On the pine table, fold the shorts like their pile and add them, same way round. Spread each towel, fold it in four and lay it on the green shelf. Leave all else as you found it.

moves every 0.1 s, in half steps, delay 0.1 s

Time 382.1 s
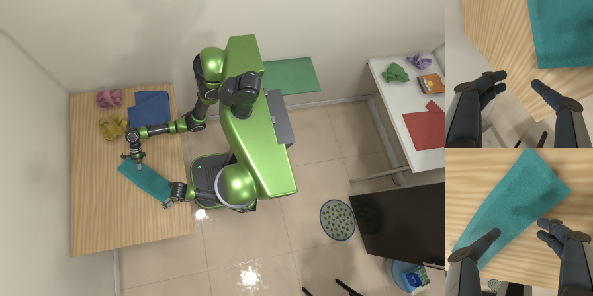C572 R405856332490598481474516595060t500461645i512538646m488538646e489800381 L455849272449578462562563547040t500529646i512472647m488472647e557797273

R548508442518454497500 L482492438500516500500
R544510443517454495500 L482492438500516498500
R541512447518456497500 L482492438500518498500
R533514451518456497500 L482492438500516498500
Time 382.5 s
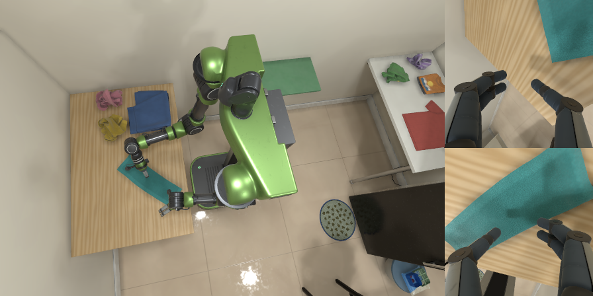C572 R413858321497600491448506585060t500461645i512538646m488538646e486799377 L451847261446578469567562540040t500529646i512472647m488472647e555798279

R526516454516458497500 L480492439500516498500
R512522459512458498500 L480492437500518500500
R501532463507458497500 L477490435500520500500
R492546469504460499500 L478490441500522500500
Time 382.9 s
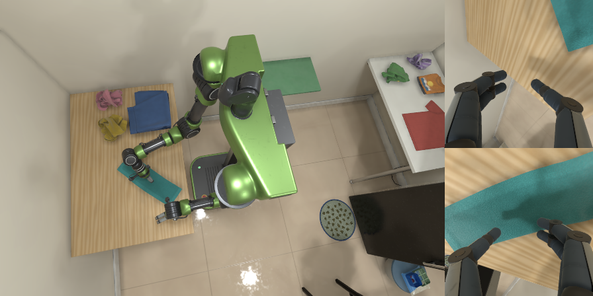C572 R417860315499600498432501573060t500461645i512538646m488538646e480797371 L448847253444579473571562535040t500529646i512472647m488472647e550799283

R487556474502462500500 L480490451500520500500
R489560486500472500500 L488494468500516500500
R495558493
R500548500
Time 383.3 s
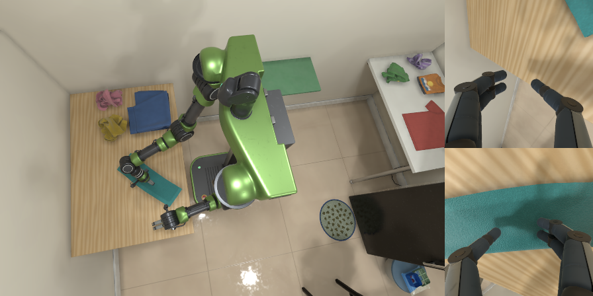C572 R415870310500600500417500556060t500461645i512538646m488538646e472793365 L444845244441579481574562526040t500529646i512472647m488472647e543801284

R502534502 L502498502498500500500
R502520502
hold
hold
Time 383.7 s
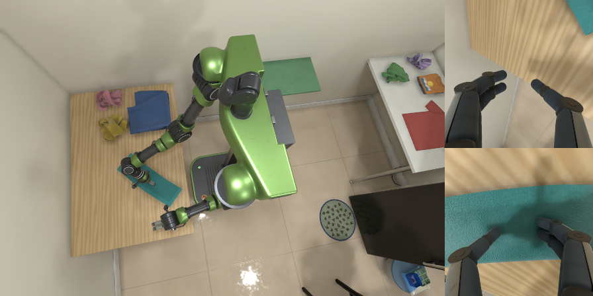C572 R415875310500600500416500555060t500461645i512538646m488538646e470791363 L444845244441579481574562525040t500529646i512472647m488472647e543801284

hold
hold
Rt500505500i500495500m500495500
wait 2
Rt500505500i500495500m500495500
Rt500505500i500495500m500495500
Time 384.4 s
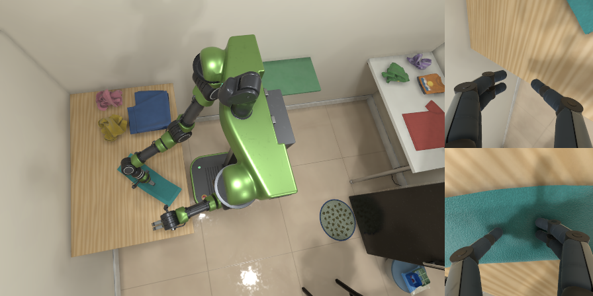C572 R415875310500600500416500555052t500465646i512534646m488534646e469791363 L444845244441579481574562525040t500529646i512472647m488472647e543801284

Rt500505500
Rt500505500i500495500m500495500
Rt500505500i500495500m500495500
Rt500505500i500495500m500495500
Rt500505500i500495500m500495500
Rt500505500i500495500m500495500
Rt500505500i500495500m500495500
Rt500505500i500495500m500495500
Rt500505500i500495500m500495500
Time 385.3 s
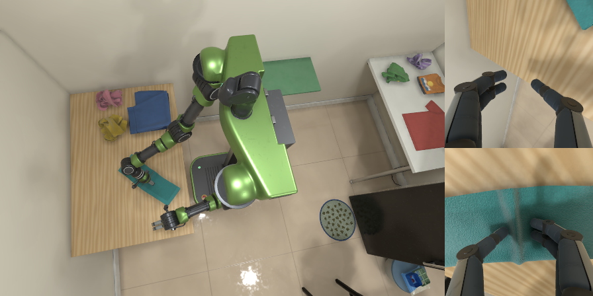C572 R415875310500600500416500555036t500473646i512527646m488527646e469791363 L444845244441579481574562525040t500529646i512472647m488472647e543801284

Rt500505500i500495500m500495500
Rt500506500i500495500m500495500
Rt500506500i500495500m500495500
Rt500506500i500495500m500495500
Rt500506499i500495500m500495500
